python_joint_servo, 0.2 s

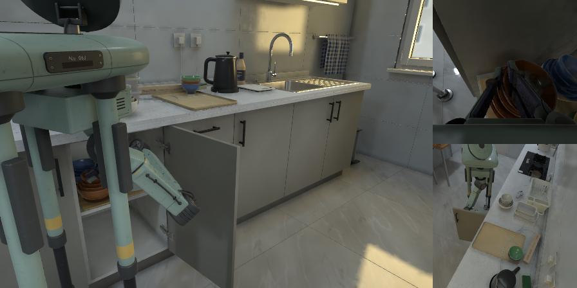R joints 51 39 -95 127 -89 78 -66, 426 325 572, -49 71 -51, 72 66 22, 10. Torso joints 434. Base. Camera -392 -631 1150, 86 39 -34, 42 -91 2
arm.servo_j([0.885, 0.684, -1.661, 2.212, -1.551, 1.356, -1.147])
arm.gripper.move(0.010)
torso.move(0.434)
base.move(0.000, 0.000, 0.000)

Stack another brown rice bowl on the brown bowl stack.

arm.servo_j([0.897, 0.682, -1.677, 2.208, -1.558, 1.350, -1.160])
arm.gripper.move(0.000)
